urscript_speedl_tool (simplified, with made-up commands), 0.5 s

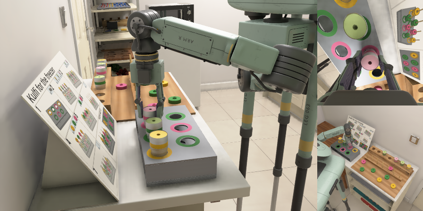R -39 332 778, 0 100 0, -98 0 20, 42. Base. Camera 1296, -2 37 93, 100 4 0

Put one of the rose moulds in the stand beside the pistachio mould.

speedl(in_tool([0.000, 0.000, 0.002, 0.01, 0.01, 0.00]), a=5)
rq_move(128)
set_base([0.000, 0.000, 0.000])
